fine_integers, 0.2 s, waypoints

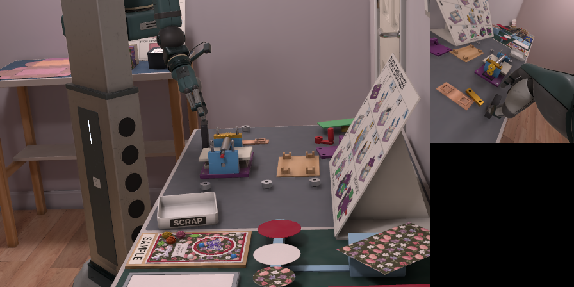R -69 -496 96, 23 -23 -94, -65 -76 3, 34, tips 15 13 124, 15 81 126, 6 43 74. Base. Camera -1170 -2001 591, 57 76 -30, 78 -62 -8
-6867,-49621,9640,27826,-10279,4571,3420,1521,1302,12416,1494,8104,12576,617,4340,7391,0,0,0

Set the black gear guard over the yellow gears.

-6864,-49534,8983,27814,-10265,4582,3416,1523,1277,12415,1569,8068,12531,638,4376,7350,0,0,0
